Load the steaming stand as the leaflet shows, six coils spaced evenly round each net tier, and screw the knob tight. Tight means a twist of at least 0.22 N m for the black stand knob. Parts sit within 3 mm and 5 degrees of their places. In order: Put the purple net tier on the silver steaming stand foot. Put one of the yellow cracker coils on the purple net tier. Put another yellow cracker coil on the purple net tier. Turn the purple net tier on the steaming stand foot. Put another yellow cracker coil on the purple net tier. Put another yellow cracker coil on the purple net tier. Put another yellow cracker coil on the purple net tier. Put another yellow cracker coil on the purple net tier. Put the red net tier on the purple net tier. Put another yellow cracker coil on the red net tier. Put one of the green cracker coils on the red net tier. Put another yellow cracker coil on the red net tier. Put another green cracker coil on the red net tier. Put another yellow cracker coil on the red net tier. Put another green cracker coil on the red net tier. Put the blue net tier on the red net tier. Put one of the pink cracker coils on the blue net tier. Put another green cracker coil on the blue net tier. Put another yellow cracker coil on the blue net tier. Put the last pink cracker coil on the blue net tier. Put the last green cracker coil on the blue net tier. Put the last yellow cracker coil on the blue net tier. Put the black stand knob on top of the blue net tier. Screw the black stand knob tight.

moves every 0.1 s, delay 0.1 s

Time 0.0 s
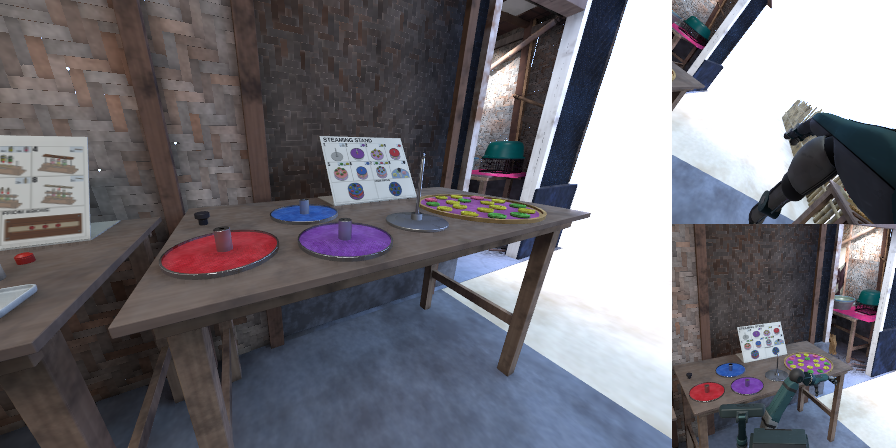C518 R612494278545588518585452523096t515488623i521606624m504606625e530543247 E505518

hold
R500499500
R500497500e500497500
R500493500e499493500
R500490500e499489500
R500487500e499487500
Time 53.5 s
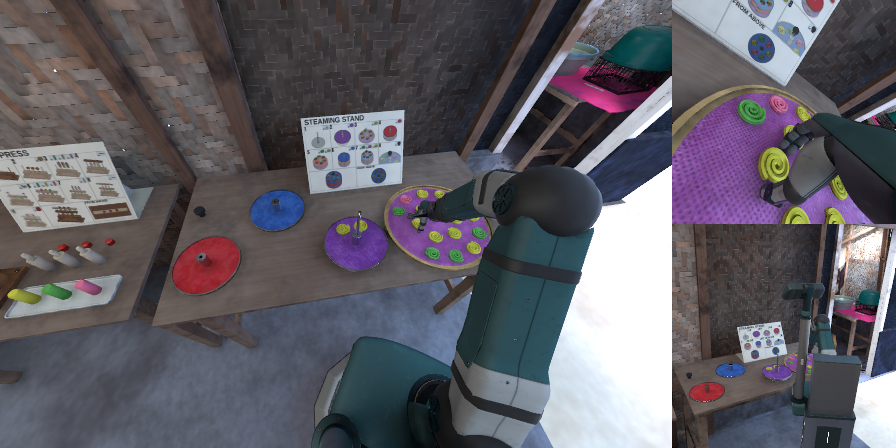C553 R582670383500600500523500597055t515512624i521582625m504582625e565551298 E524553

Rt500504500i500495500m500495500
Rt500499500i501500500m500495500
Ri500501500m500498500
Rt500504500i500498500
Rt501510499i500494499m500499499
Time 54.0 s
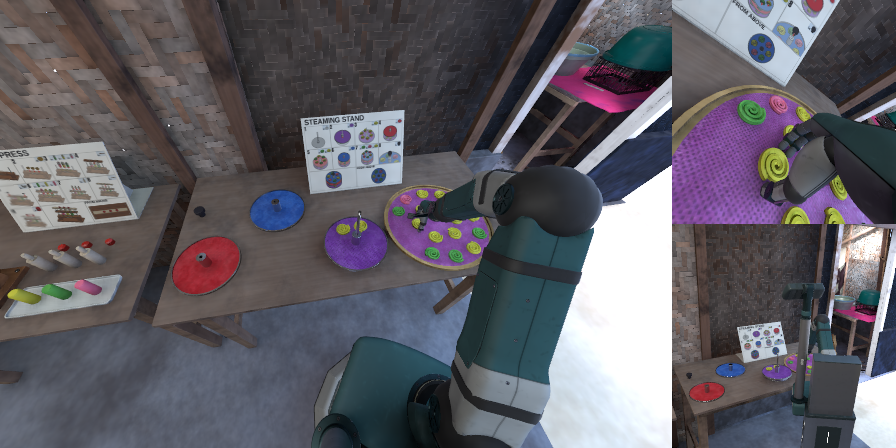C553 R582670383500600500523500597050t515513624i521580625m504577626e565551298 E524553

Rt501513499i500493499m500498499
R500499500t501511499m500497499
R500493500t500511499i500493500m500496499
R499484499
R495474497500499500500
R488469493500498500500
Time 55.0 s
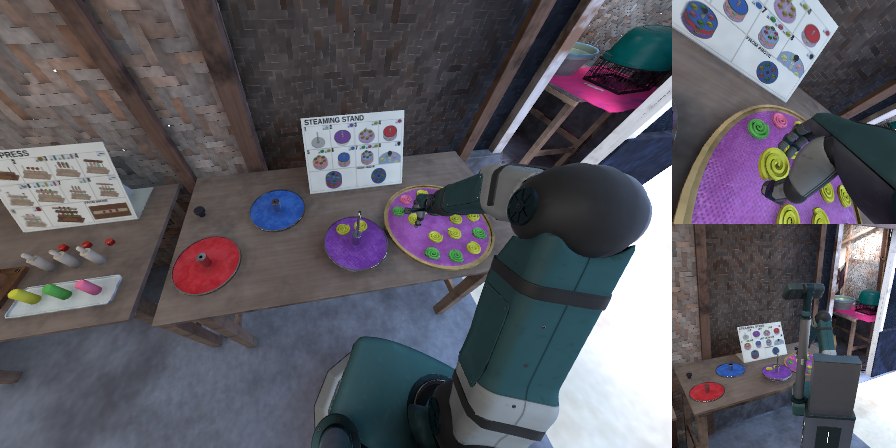C553 R572656377500600501517499599048t515515624i522579626m504577625e560542286 E524553

R456500469499491500500
R456500466499491501500
R458499463500491501500
R460500461500491501500
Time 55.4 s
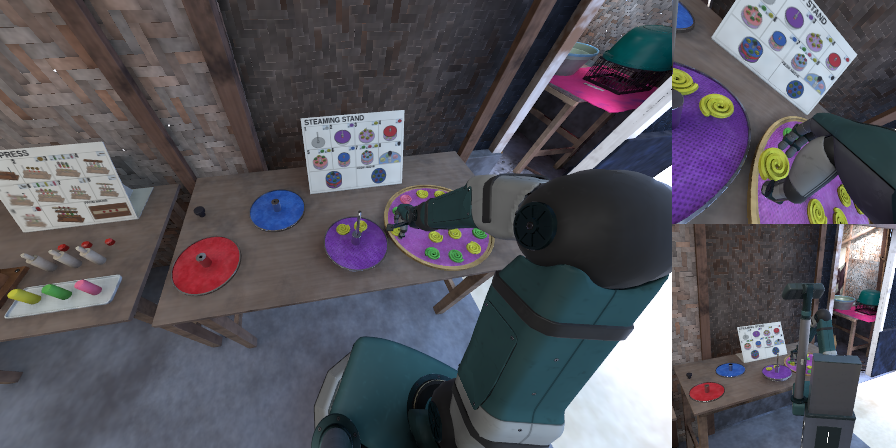C553 R553656364500600500503500600048t515515624i522579626m504577625e553536277 E524553

R461500460499490500500
R463500459499490500500
R464500457499490501500
R463499461499489501500
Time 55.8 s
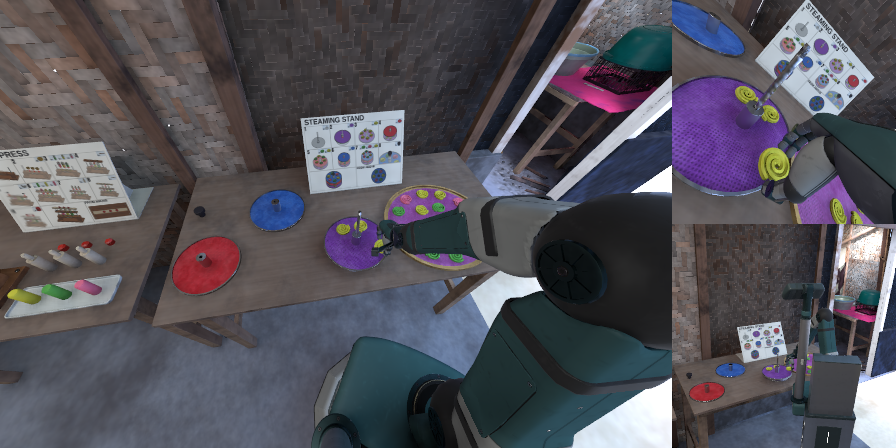C553 R538655347501600500489500599048t515515624i522579626m504577625e550532266 E524553

R457499480499488501500
R452501500500488501500
R458508513499490501500t502511499i499493499m501496500
R468514517499494500500
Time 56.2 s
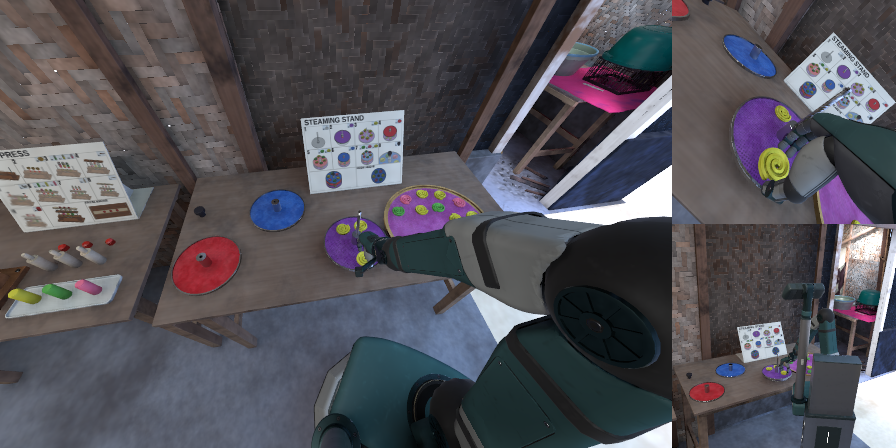C553 R521655338500600500473500596048t515515624i522579626m504577625e546531262 E524553

R481517512500497501500
R491516505
R497509500
hold
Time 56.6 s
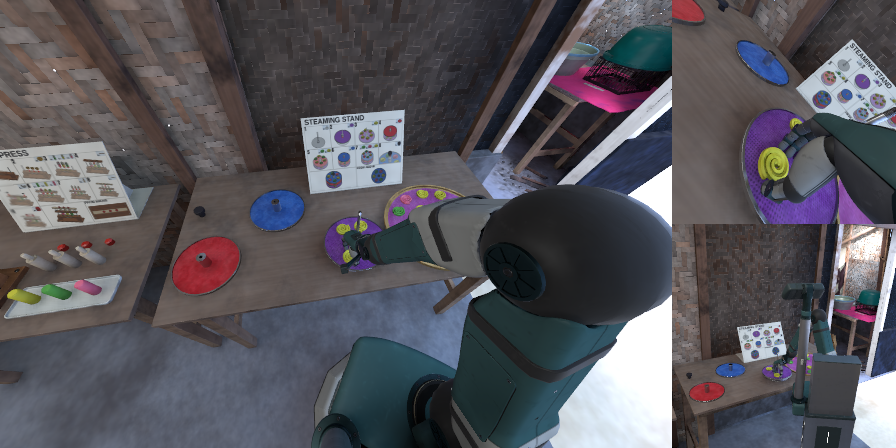C553 R513662342500600500467500594048t516514624i521579625m504577626e541535272 E524553

hold
hold
Rt500506500i500496500m500498500
Rt500501500i500499500m500499500
Rt500498500i500502500m500502500
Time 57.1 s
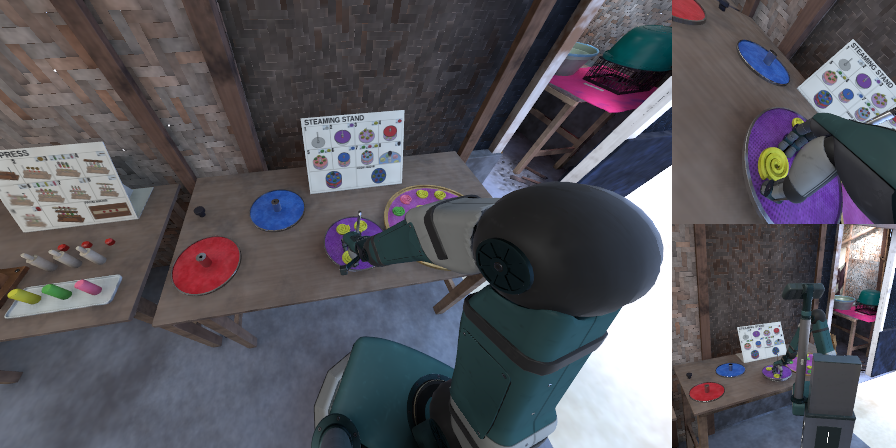C553 R513662342500600500467500594049t516514625i522579626m504577626e541535273 E524553

Rt500498500i500502500m500502500
Rm500502500
hold
R501496500m500502500
R502487499t500501500
R511482494500502500500
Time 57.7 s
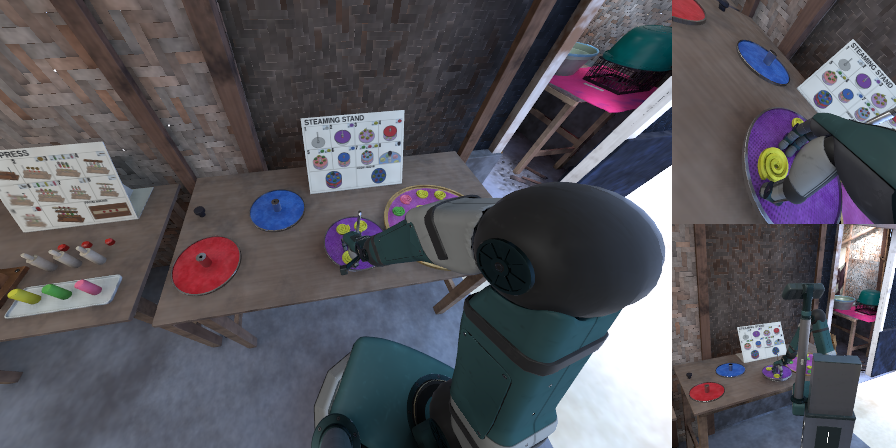C553 R513662342500600500467500594053t516512625i522581626m504580626e541535272 E524553

R524484486500505500500
R536489489500509500500
R546495502500512500500
R549500516499514499500
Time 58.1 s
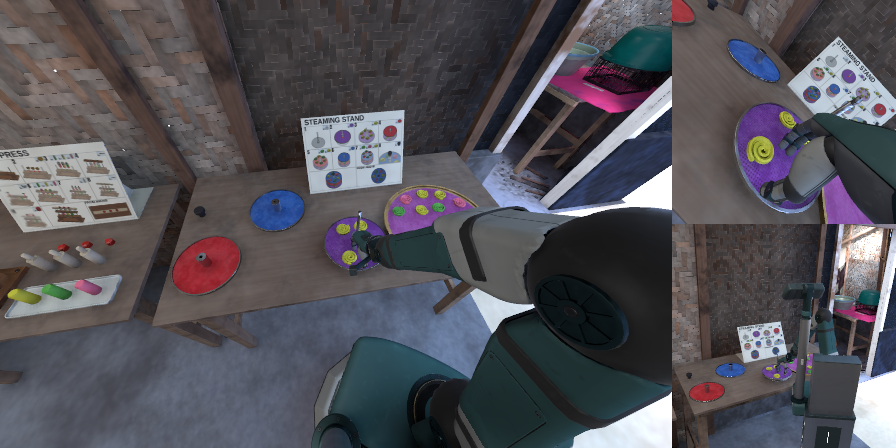C553 R522655339499600500474499597053t516512625i522581626m504581626e546531263 E524553

R548502528499514499500
R549501533500513499500
R550501533500513499500
R552501530500513500500
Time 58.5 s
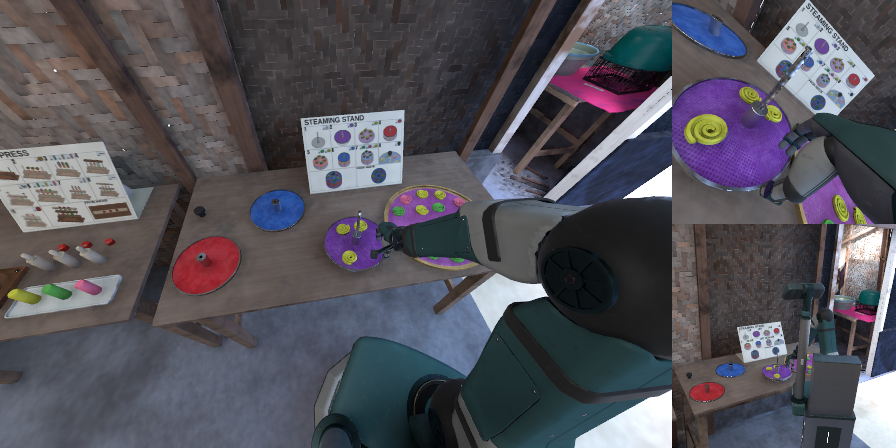C553 R541655348500600500494500600053t516512625i522581626m504581626e550532267 E524553

R553501527501512499500
R555501525501512499500
R556501521500512499500
R557501518500511499500
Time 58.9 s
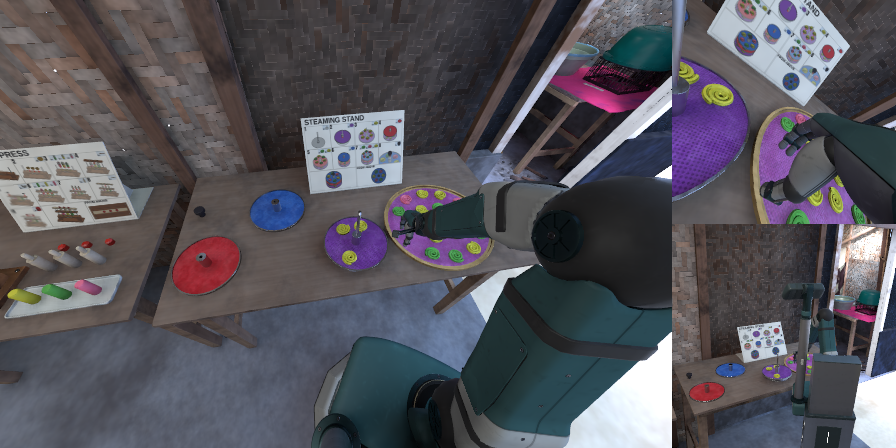C553 R562656360499600500512500599053t516512625i522581626m504581626e556535275 E524553

R557500516501511499500
R554504512501511499500
R548510508500509500500
R535515505500506499500
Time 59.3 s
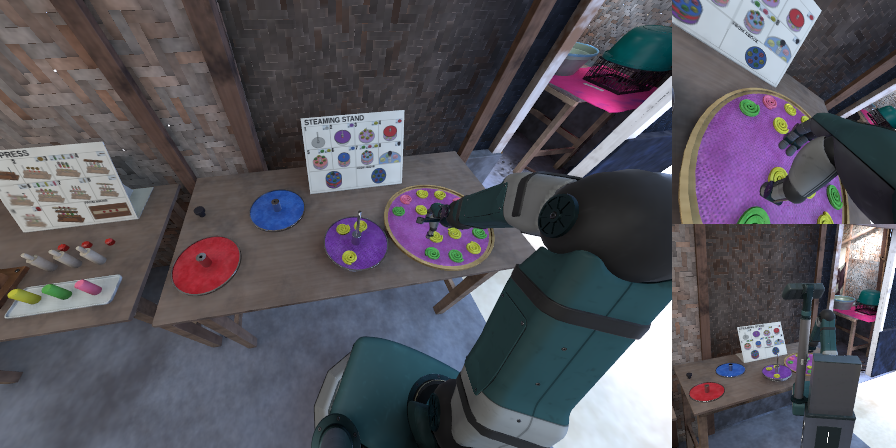C553 R584656367500600500528500596053t516513625i522581626m504581626e563539281 E524553

R518517502
R507514500
R503507500501501500500
hold
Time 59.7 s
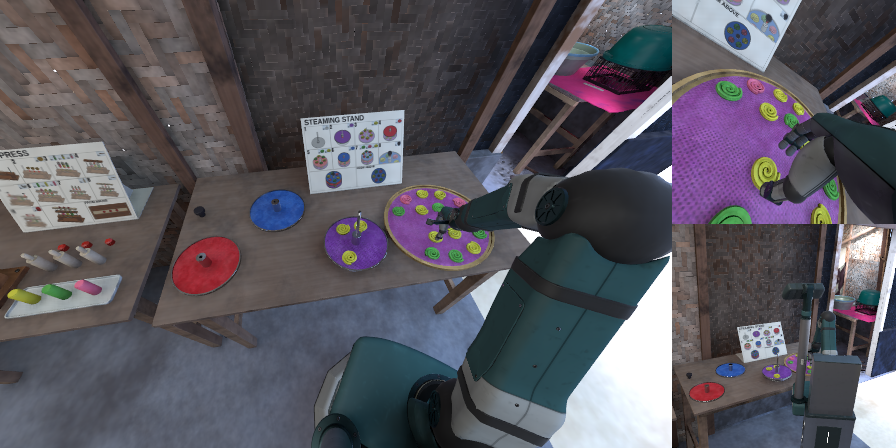C553 R593663368500600500533500594053t516513625i522581626m504581626e568543286 E524553

R501500499500500500500
hold
R500500500
R500504500t500495500i499505500m500506500
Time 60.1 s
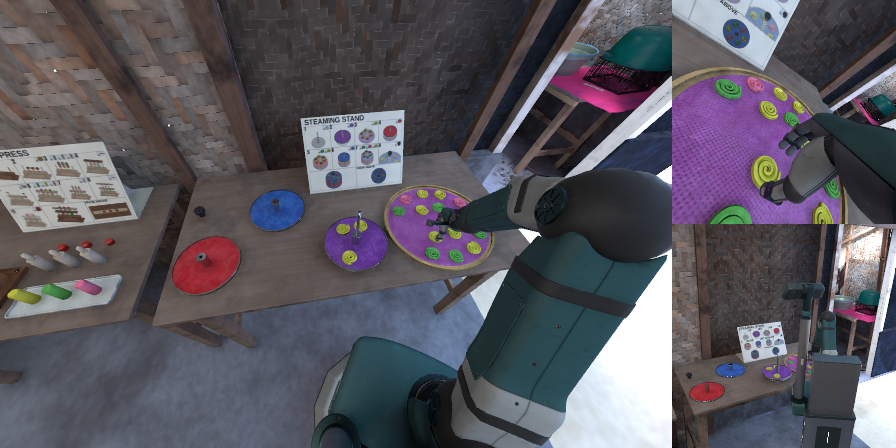C553 R594663368500600500534500594053t516513625i522581626m504581626e568543287 E524553

R500512500
R500517500i500504500
R500516500
R500511500
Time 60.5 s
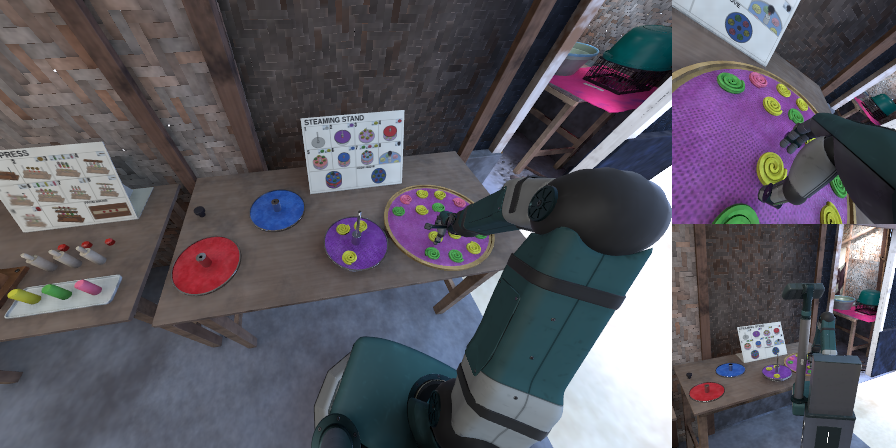C553 R594668368500600500534500594063t515508625i521586626m504587626e569545289 E524553

hold
hold
hold
Rt500505500i500496500m500495500
R500499500
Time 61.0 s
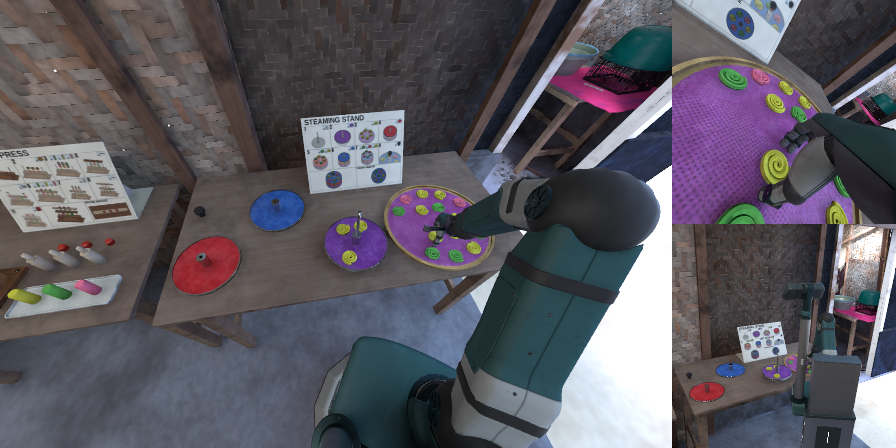C553 R594670368500600500534500594063t515508625i521586626m504587626e570547291 E524553

Ri500496500m500495500
Rt500504500i500495500m500495500
Ri500495500m500494500
Rt499504500i500495500m500494500
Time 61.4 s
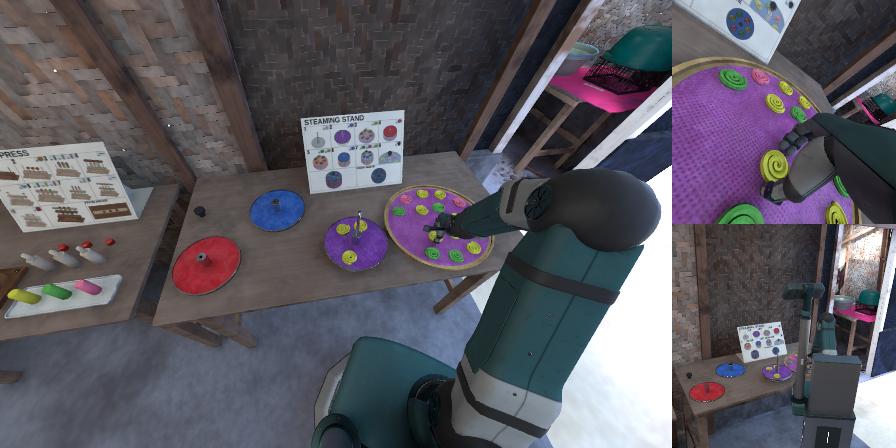C553 R594670368500600500534500594052t516513625i521580626m504580626e570546291 E524553

Rt499500500i500499500m500499500
Rt500505499i500498499m500499499
Rt501510499i500495499m500498499
Rt501512499i500494499m500497499
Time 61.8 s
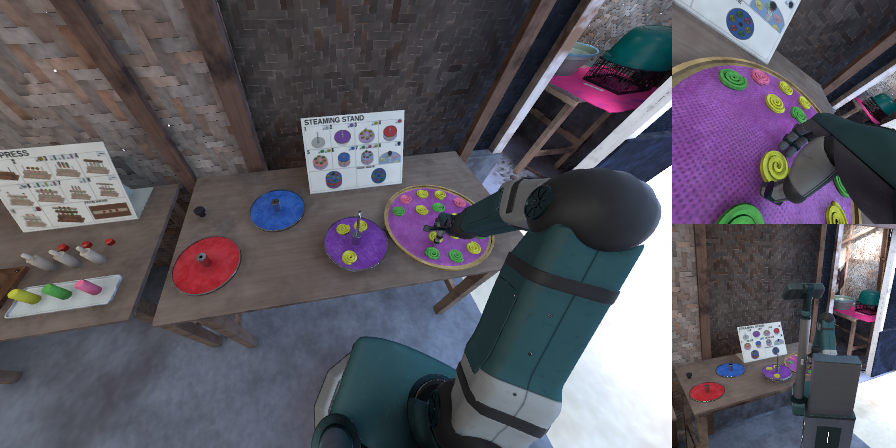C553 R594670368500600500534500594050t515513624i521579625m504578626e570546291 E524553

R500498500t501510499
R500492500t501511499i499492500m500495499
R499485500
R494475499500499500500i499492499
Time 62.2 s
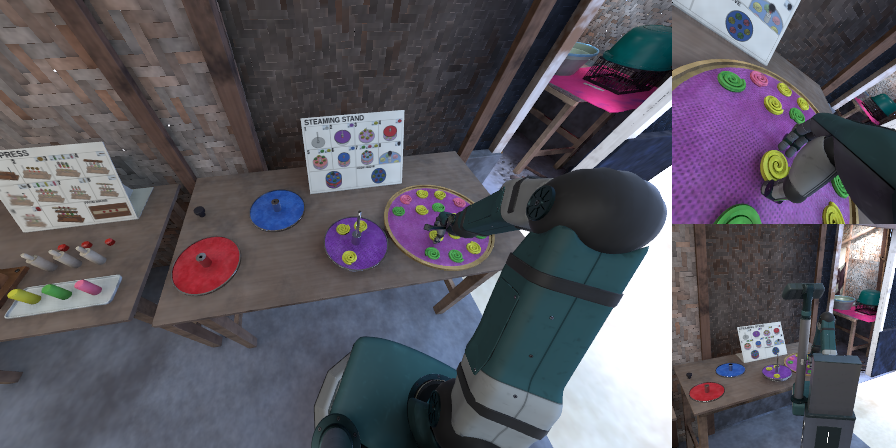C553 R594668368500600500534500594049t515514624i521578626m504578625e569546290 E524553

R486468499500497500500
R470474497500494500500
R455485494500491500500
R447493492500489500500
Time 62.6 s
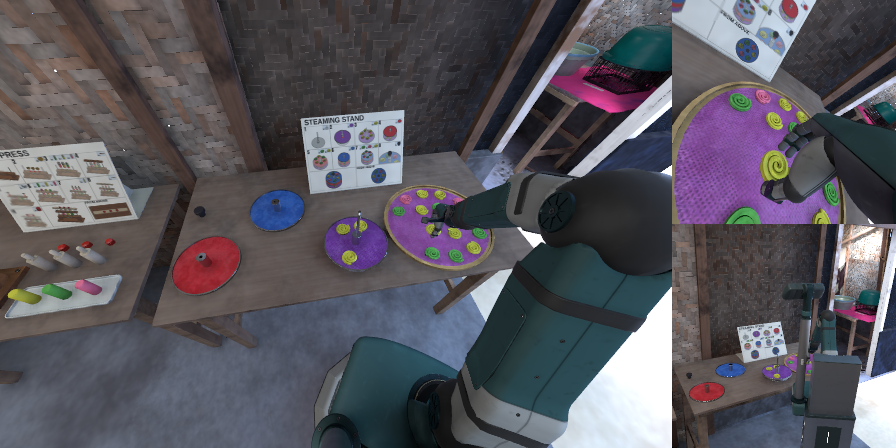C553 R585657367500600500528500596048t516514625i521578625m504578625e565540282 E524553

R445497490499488500500
R445499487499488500500
R445500484500489501500
R445500481500488501500
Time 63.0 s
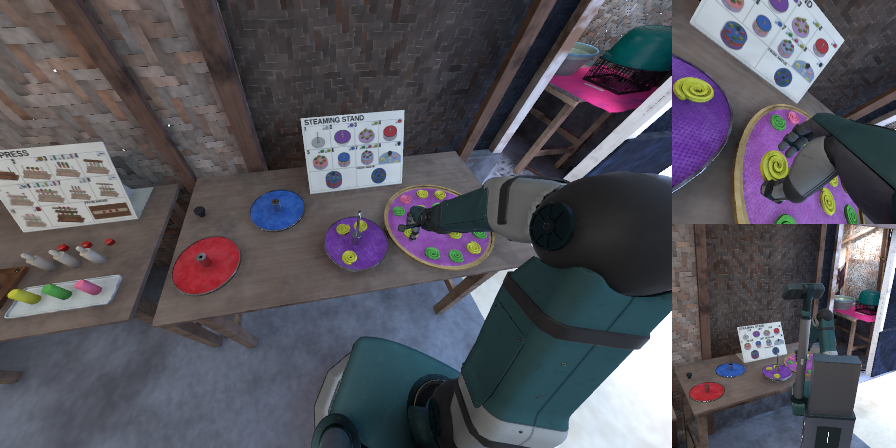C553 R562655362501600500511500599048t516514625i521578625m504577625e557536277 E524553

R446499479500488501500
R448499475499488501500
R450501473499488501500
R458507476500489500500
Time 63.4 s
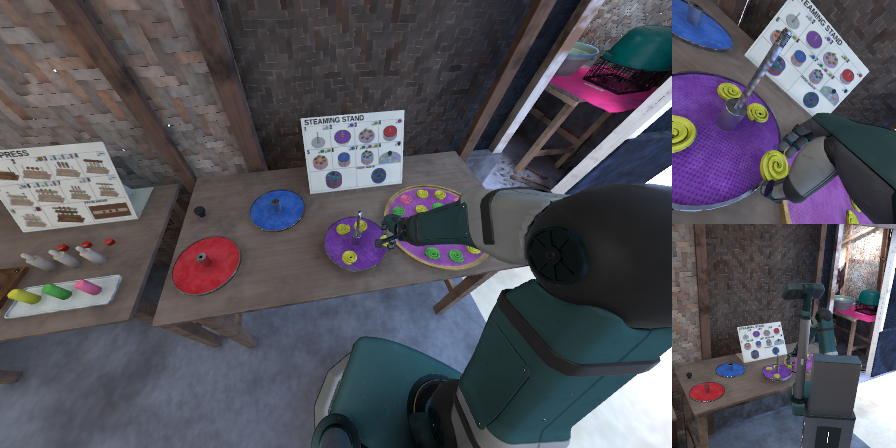C553 R541655353500600500493500600048t516514625i521578625m504577625e551533271 E524553

R467514481500491501500
R480517488
R491516495
R496510498
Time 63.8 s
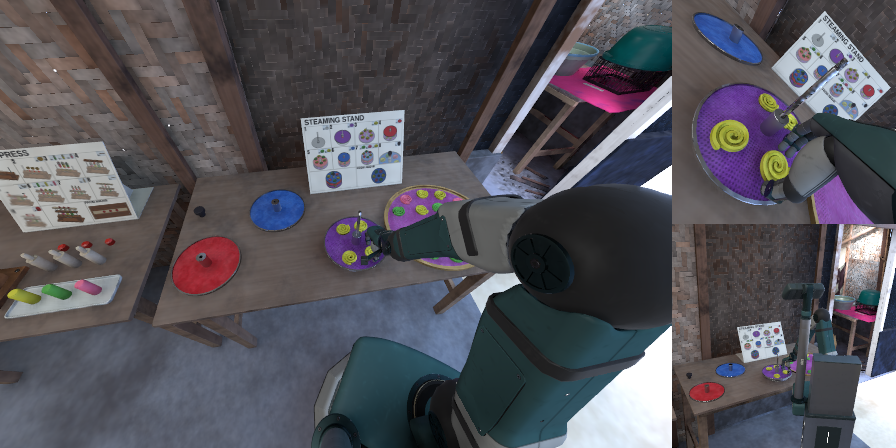C553 R530661346500600500483500599048t516514625i521578625m504577625e547534271 E524553

hold
hold
R500500500
Rt500508499i500495499m500497499
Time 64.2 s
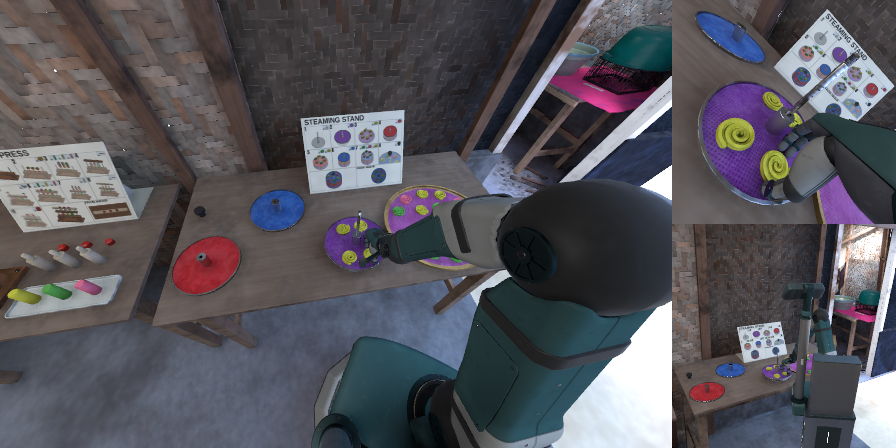C553 R530662346500600500483500599048t516514625i521578625m504577625e546535273 E524553

Rt500503500i500498500m500499500
Rt500499500i500501500m500501500
Rt500498500i500502500m500503500
Ri500502500m500502500
hold
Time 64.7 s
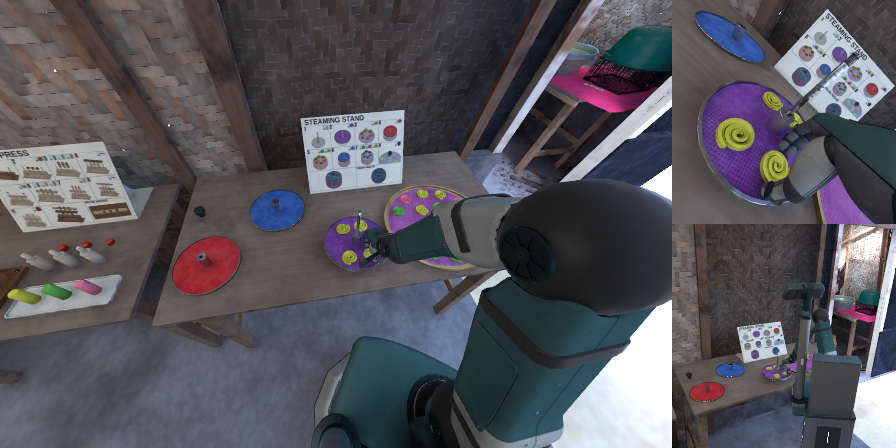C553 R530662346500600500483500599053t515512625i521580625m504580625e546535273 E524553

R500499500
R501491502m500501500
R503484506t500501500
R510484517500503500500
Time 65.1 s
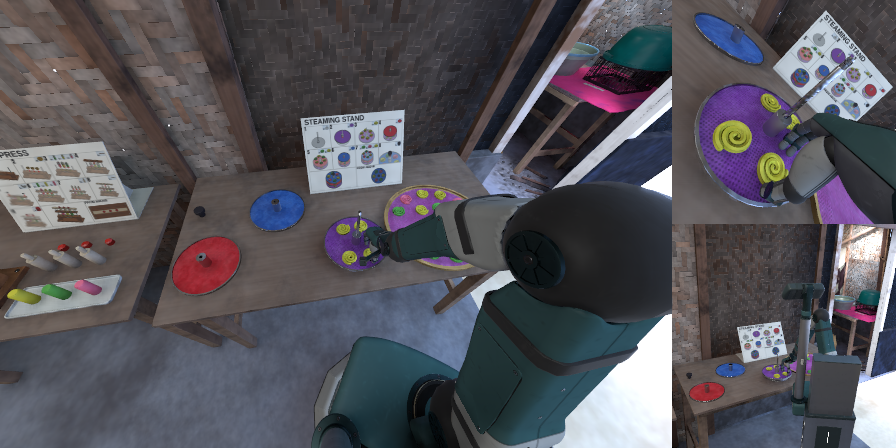C553 R530660346500600500483500599053t515512625i521581625m504580625e547534272 E524553

R518488530500506500500
R526496540499507500500
R531501544500508500500
R535503544500509500500
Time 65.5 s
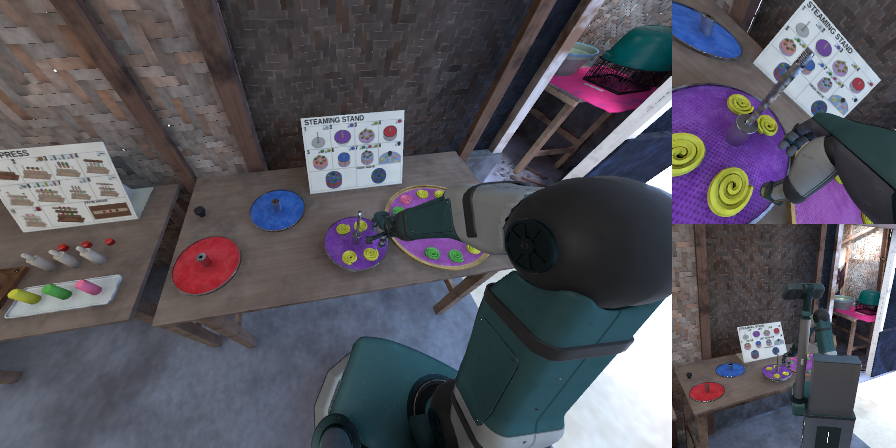C553 R538656360500600499492501600053t515512625i521581625m504581625e549535274 E524553

R538503542501508500500
R541503541501508499500
R543504539501508500500
R544504537501508500500
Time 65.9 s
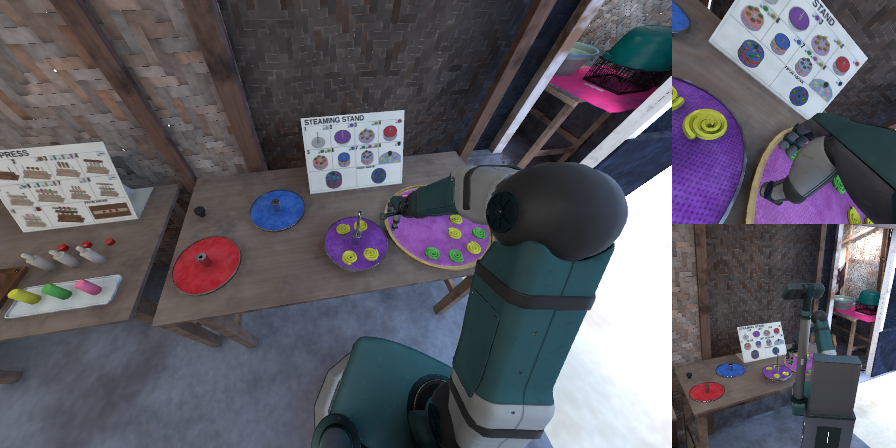C553 R554657378500600499504501600053t515513625i521581625m504581625e553541286 E524553

R546503534501508500500
R548503532501508500500
R548503530501508500500
R546503527501507500500
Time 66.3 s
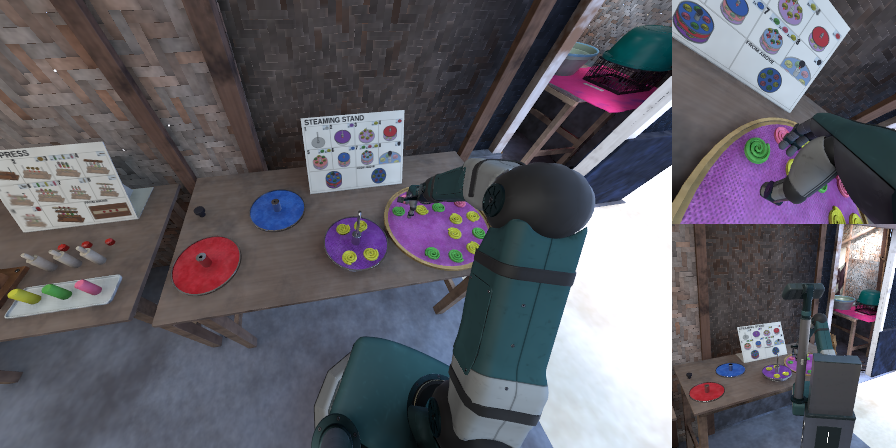C553 R573659393500600500517500599053t515513625i521581625m504581625e560549296 E524553

R541504522501506499500
R529508514500504499500
R517511507
R508507503501501500500
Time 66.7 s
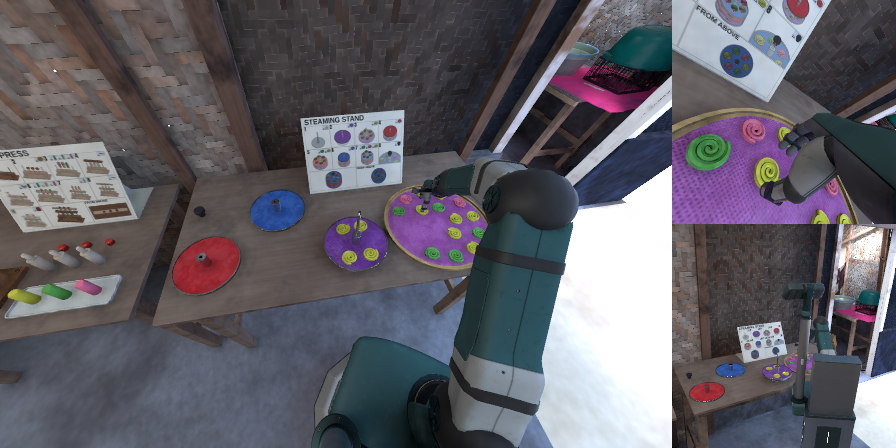C553 R587662401500600499524501597053t515513625i521581625m504581625e567556303 E524553

hold
R501500499
hold
R500501500t500495500i500506500m501506500
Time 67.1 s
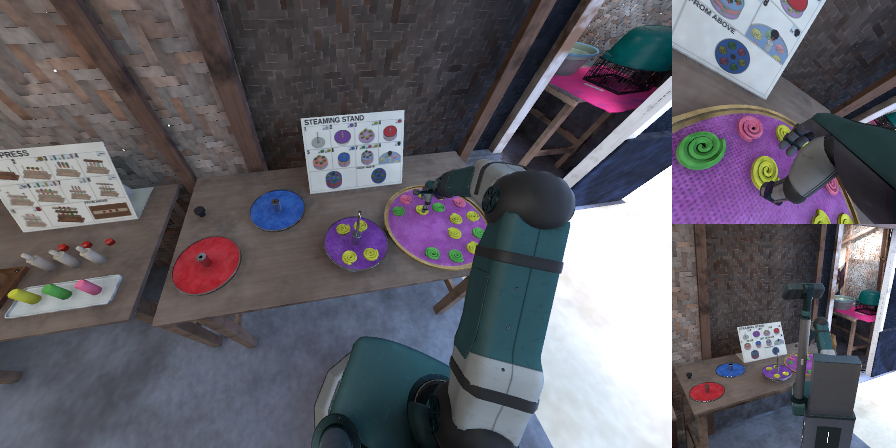C553 R588663402500600500525500597053t515513625i521581625m504581625e568558304 E524553

R500508500
R501515500t500495500
R501517500
R500515499500500500500
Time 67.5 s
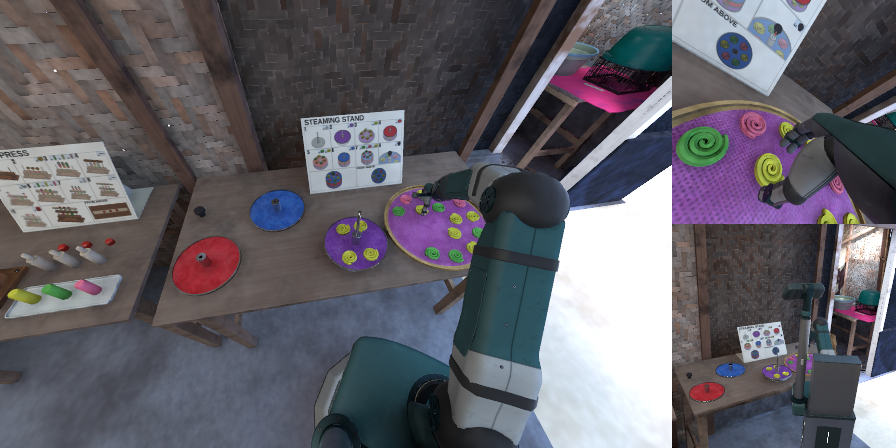C553 R589667402500600500525500597063t515508625i521586625m504586625e568559305 E524553

R500508499
hold
R500500500
hold
Rt500505500i500495500m500495500
hold
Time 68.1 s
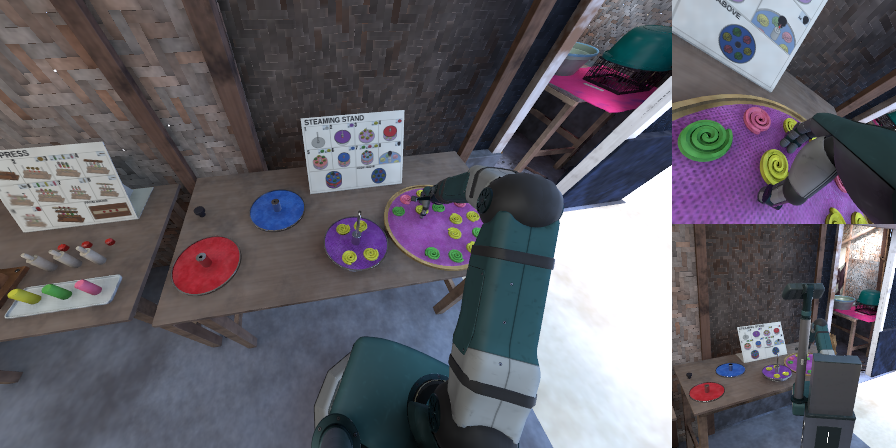C553 R589670402500600500525500597064t515507625i521586625m504587625e569561307 E524553

Rt500505500i500495500m500495500
Rt500504500i500495500m500495500
Rt500504500i500495500m500495500
Ri500495500m500495500
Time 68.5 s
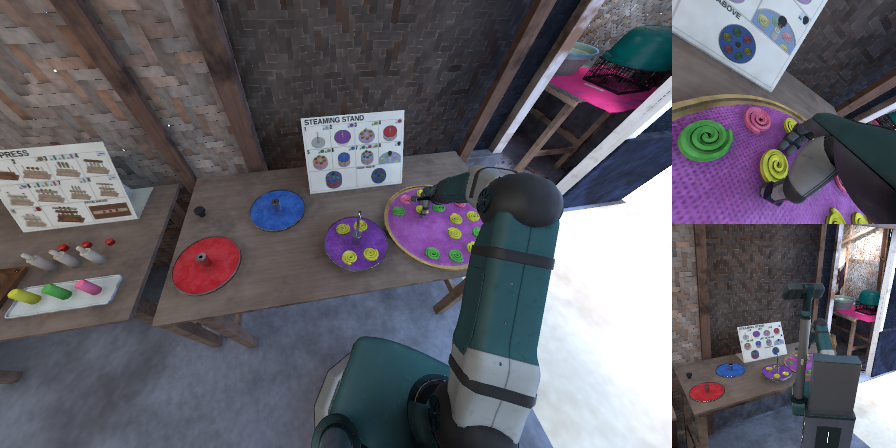C553 R589670402500600500525500597053t515512625i521580625m505581625e569561307 E524553

Rt500499500i500501500m500495500
Rt500503500i500499500m500499500
Rt500508499i500496499
Rt500513499i500493499m500498499
Rt500511499
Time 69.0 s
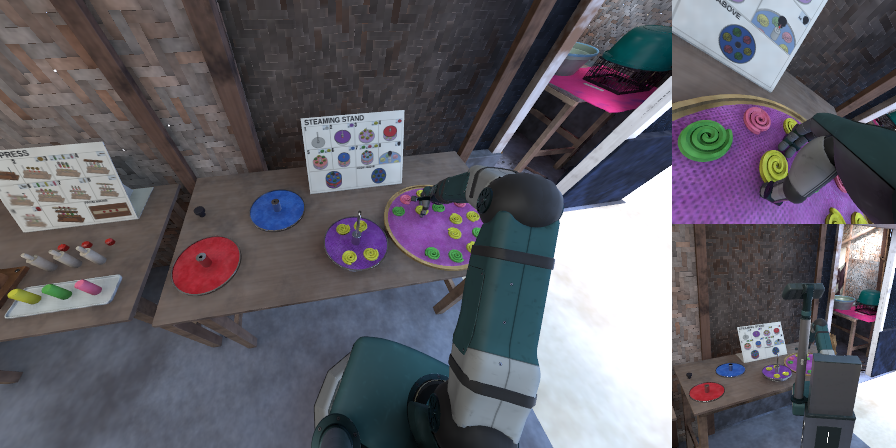C553 R589670402500600500525500597050t515513625i521578625m505578626e569561307 E524553

R500499500t501512499i499492500m500495499
R500493500t501511499i499492499
R499485500
R495475498500499500500
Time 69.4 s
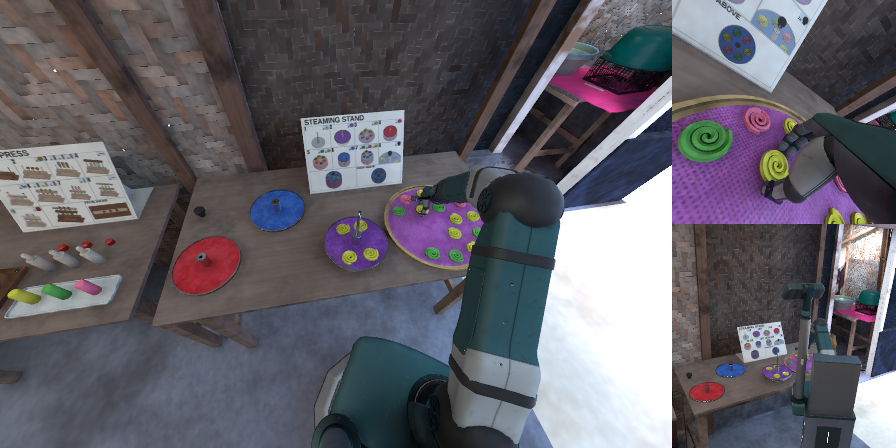C553 R589669401500600500525500597048t515514625i521578626m504577625e568561306 E524553

R488469494500498500500
R474473487500496500500
R461482481500494500500
R455491477500493500500
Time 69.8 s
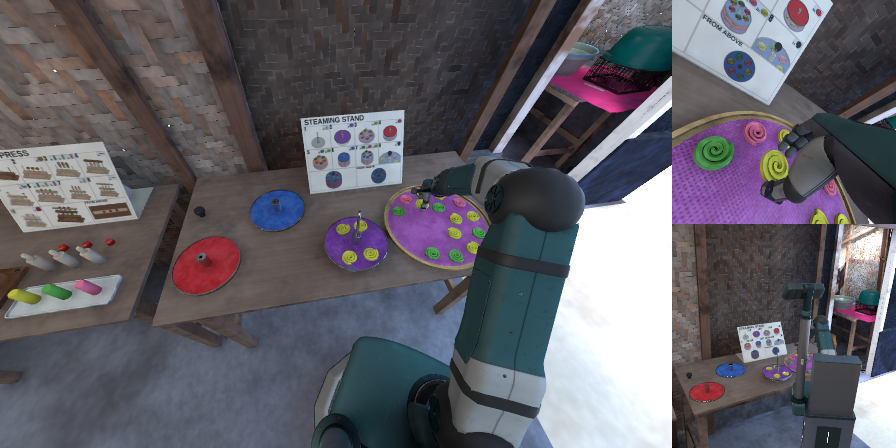C553 R583658399500600500522500598048t515514625i521578625m504577625e565553300 E524553

R454496475499492500500
R454499472499492500500
R454500470499492500500
R455500468500492500500
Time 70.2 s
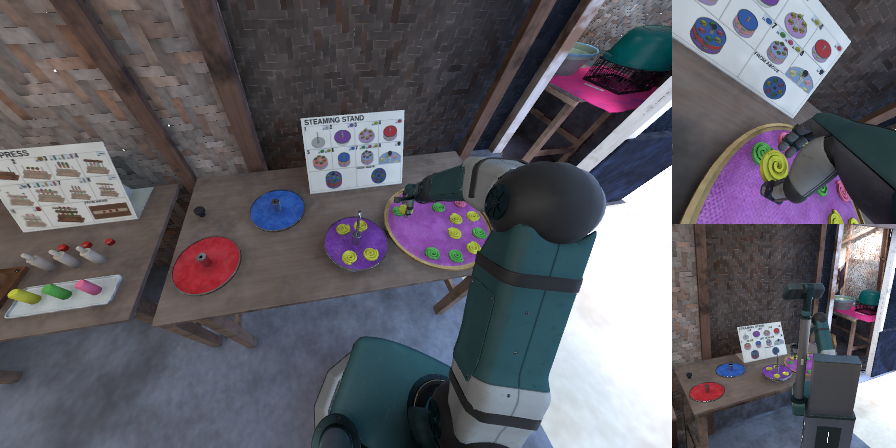C553 R564655388500600500510500599048t515514625i521578625m504577625e557545292 E524553

R457499466500492500500
R458499464499492500500
R461501464499492501500
R468507469499493501500
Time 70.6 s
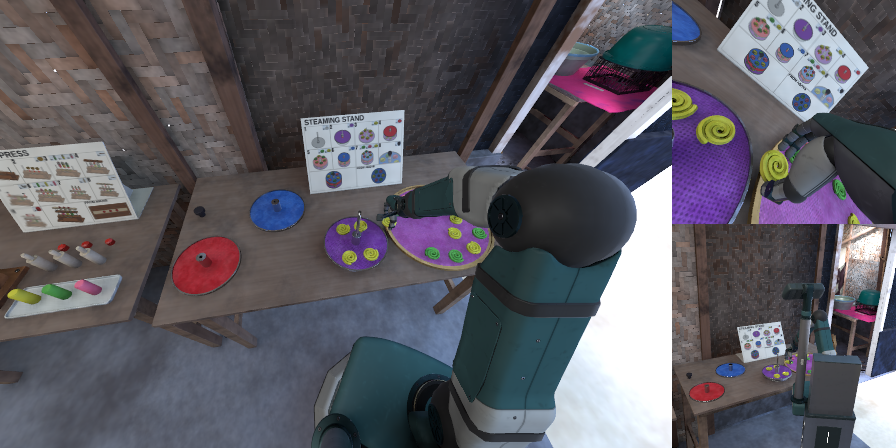C553 R546655373500600501498499600048t515514625i521578625m504577625e551539283 E524553

R475514475499494500500
R485517486
R494516495
R498510499500500501500
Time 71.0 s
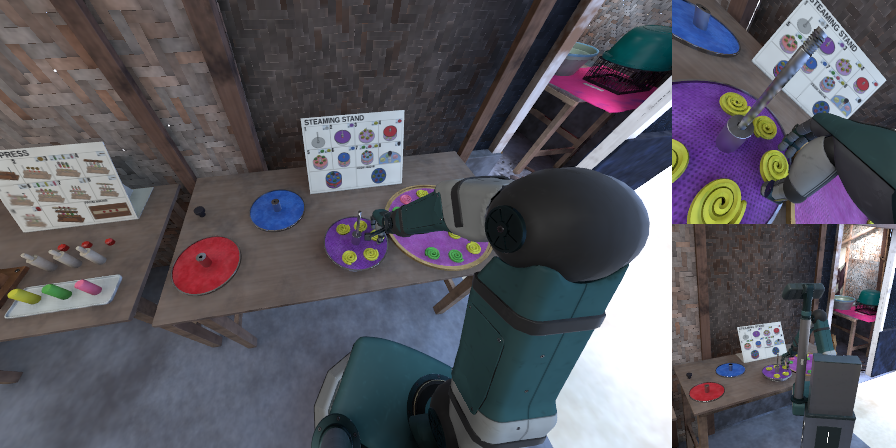C553 R536660363500600500489500599048t515514625i521577625m504577625e548538281 E524553

hold
hold
hold
R500500500500500500500t501509499i500495499m500497499
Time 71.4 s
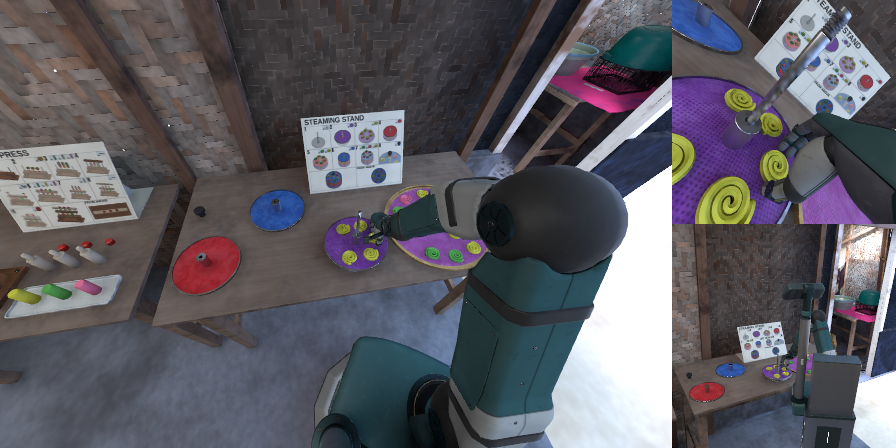C553 R535663362500600500490500599048t515514625i521577625m504577625e548539282 E524553

Rt500503500i500498500m500499500
Rt500499500i500501500m500501500
Rt500498500i500502500m500502500
Rm500502500
Rt500499500
R500498500
R501491501m500502500
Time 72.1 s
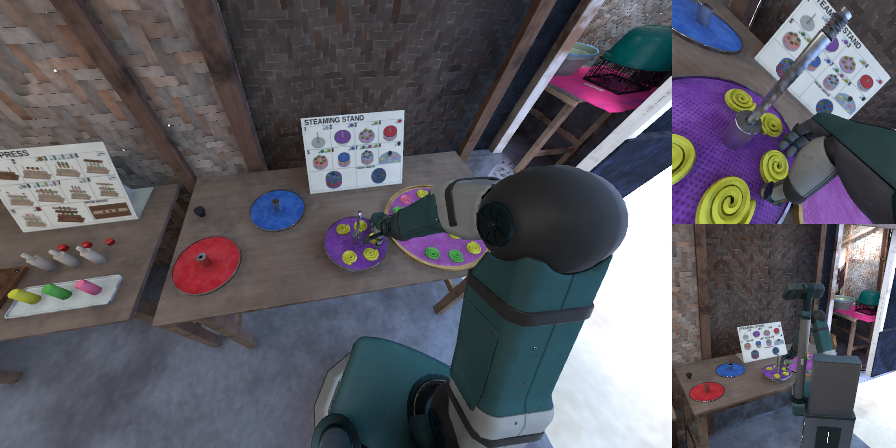C553 R535663362500600500490500599053t515511625i521580625m504579625e548539282 E524553

R505485502500501500500t500501500i500501500
R518484507500504500500
R531487513500507500500
R542494516500510500500t500501500
